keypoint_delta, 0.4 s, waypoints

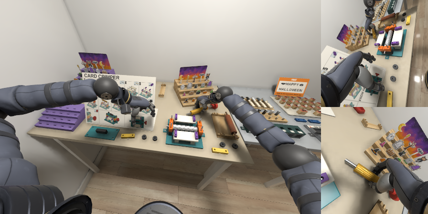R 265 493 519, 7 100 2, -37 0 93, 21, tips 15 29 124, 24 65 125, 7 65 125, -10 42 56, -22 41 51. L -80 381 344, 0 100 0, -82 0 -58, 85, tips 15 3 124, 24 -96 126, 7 -96 125, -10 -40 66, -21 -39 60. Base. Camera 521, 0 67 74, 100 0 0

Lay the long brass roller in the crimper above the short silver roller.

R499434499494500515505500488t503529488i498486495m498485494r500501499l501499501 L420508488487501550515500452t500500500i500500500m500500500r500500500l500500500 B500500500
